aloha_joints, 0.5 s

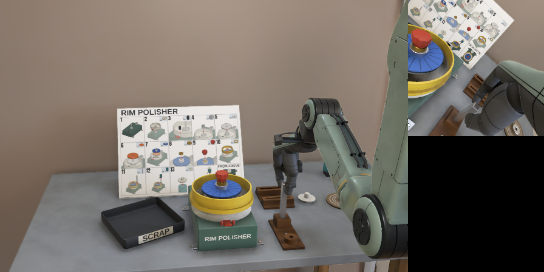R joints 26 -1 112 5 -74 -8, 526 -179 128, 0 0 -100, 95 -31 0, 11, tips 19 34 148, 21 76 150, 8 52 90, -14 48 80. Torso joints 765. Base. Camera -258 573 643, 79 -51 -34, -54 -84 1
[0.455, -0.022, 1.958, 0.083, -1.299, -0.134, 0.09, 0.019, 0.034, 0.148, 0.021, 0.076, 0.150, 0.008, 0.052, 0.090, -0.014, 0.048, 0.080, 0.765, 0.000, 0.000, 0.000]

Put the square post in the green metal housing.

[0.455, -0.022, 1.958, 0.083, -1.299, -0.134, 0.00, 0.019, 0.042, 0.149, 0.023, 0.065, 0.150, 0.008, 0.052, 0.090, -0.014, 0.048, 0.079, 0.765, 0.000, 0.000, 0.000]
